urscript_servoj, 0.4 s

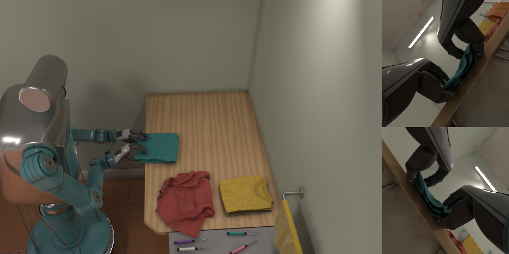R joints 36 0 -95 78 -77 -85 88, 446 86 789, 91 -6 -40, 41 28 87, 25, tips 15 25 125, 21 66 126, 4 65 125. L joints -17 1 0 107 -32 27 16, 453 186 790, 92 -5 -40, -36 33 -87, 26, tips 15 -24 125, 21 -65 125, 4 -65 125. Torso joints 244. Base. Camera 482 -1171 2220, 11 70 -71, 99 -14 2
servoj([0.6231, -0.0046, -1.6560, 1.3592, -1.3474, -1.4921, 1.5285]) # right
rq_move(188) # right
set_thumb([0.015, 0.025, 0.125]) # right
set_index([0.021, 0.066, 0.126]) # right
set_middle([0.004, 0.065, 0.125]) # right
servoj([-0.2954, 0.0092, 0.0054, 1.8590, -0.5513, 0.4713, 0.2743]) # left
rq_move(185) # left
set_thumb([0.015, -0.024, 0.125]) # left
set_index([0.021, -0.065, 0.125]) # left
set_middle([0.004, -0.065, 0.125]) # left
set_torso([0.244])
set_base([0.000, 0.000, 0.0000])

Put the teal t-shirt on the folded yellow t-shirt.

servoj([0.6191, 0.0009, -1.6513, 1.3789, -1.3361, -1.4891, 1.5173]) # right
rq_move(223) # right
set_thumb([0.015, 0.033, 0.125]) # right
set_index([0.021, 0.060, 0.126]) # right
set_middle([0.004, 0.059, 0.125]) # right
servoj([-0.3058, 0.0221, -0.0009, 1.8783, -0.5539, 0.4420, 0.2869]) # left
rq_move(219) # left
set_thumb([0.015, -0.032, 0.125]) # left
set_index([0.021, -0.059, 0.125]) # left
set_middle([0.004, -0.059, 0.125]) # left
